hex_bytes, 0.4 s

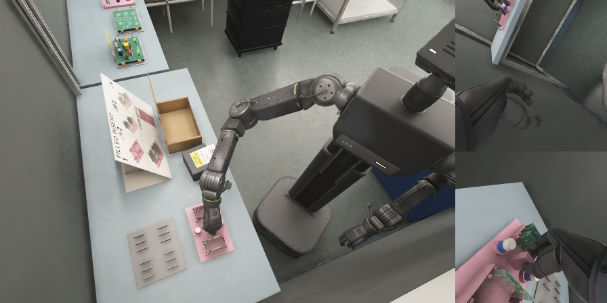R -6 921 218, -29 95 -11, 36 0 -93, 9, tips 13 28 104, 20 50 106, 5 50 105, -8 34 52, -17 33 47. L 566 1021 188, 13 96 -25, 96 -7 26, 28, tips 12 -19 105, 19 -59 105, 6 -60 105, -8 -33 55, -18 -33 50. Base. Camera 1839, 6 86 51, 100 -7 0

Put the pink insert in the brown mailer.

81876F505800800800FFF8008008008008008008008008007FB7FF7DD7FA8037DC800800800800800800AA5800800800800800800800800800800800800800800800800800800
